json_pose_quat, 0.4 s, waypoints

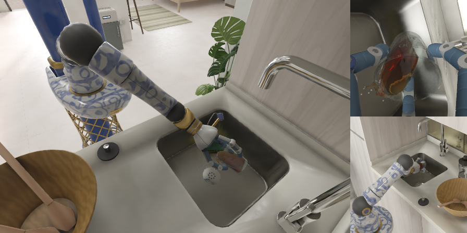R 719 219 186, 87 29 -40, 46 -76 46, 61, tips 0 -39 146, 34 19 146, -33 19 146. Camera 820 -145 710, -51 47 -72, 66 75 3
{"arm": {"position": [0.719, 0.219, 0.186], "rotation": [0.055, 0.765, 0.342, 0.543], "gripper": 0.061, "thumb": [0.000, -0.039, 0.146], "index": [0.034, 0.019, 0.146], "middle": [-0.033, 0.019, 0.146]}}

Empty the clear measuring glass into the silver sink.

{"arm": {"position": [0.715, 0.218, 0.204], "rotation": [0.062, 0.722, 0.322, 0.609], "gripper": 0.046, "thumb": [0.000, -0.025, 0.143], "index": [0.018, 0.008, 0.141], "middle": [-0.017, 0.009, 0.141]}}
